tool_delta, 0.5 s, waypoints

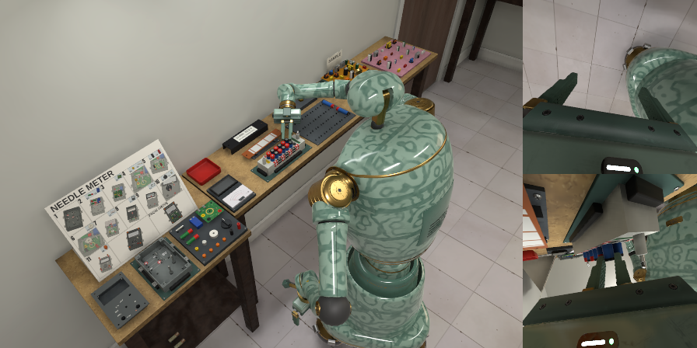R 26 1105 1280, -8 42 -90, 100 1 -8, 17. L 68 1486 714, 0 100 0, 70 0 71, 110. Base. Camera 1983, -5 71 70, 100 7 0

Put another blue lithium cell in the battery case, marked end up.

R501500500500500500515 L500500500
